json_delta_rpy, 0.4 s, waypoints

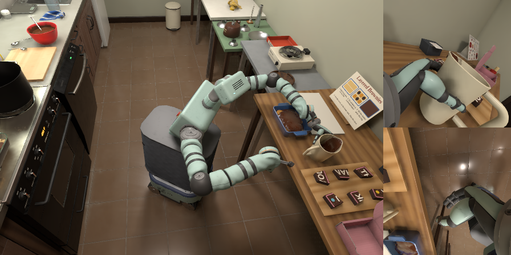R 571 -153 949, 29 89 -35, -11 -33 -94, 32, tips 13 17 104, 18 61 105, 3 62 106. L 773 49 953, 18 -93 -33, -98 -19 2, 81, tips 12 13 102, 17 -89 104, 3 -88 105. Base. Camera 430 -888 1858, -25 61 -75, 91 42 4

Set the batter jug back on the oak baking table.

{"right": {"position": {"x": 0.3, "y": 0.0, "z": 0.0}, "thumb": {"thumb_x": -0.6, "thumb_y": -0.3, "thumb_z": 0.0}, "index": {"index_x": 0.0, "index_y": 0.8, "index_z": -0.1}, "middle": {"middle_x": 0.0, "middle_y": 0.6, "middle_z": -0.6}}, "left": {"position": {"x": -0.7, "y": 11.3, "z": -6.2}, "rotation": {"roll": 0.1, "pitch": 0.2, "yaw": 0.0}, "grip": 0.91, "thumb": {"thumb_x": 1.3, "thumb_y": -42.4, "thumb_z": 2.6}, "index": {"index_x": -1.1, "index_y": 27.8, "index_z": 3.7}, "middle": {"middle_x": 0.5, "middle_y": 21.3, "middle_z": -0.7}}, "base": {"forward": 0.1, "left": 0.0, "turn_left": 0.0}}
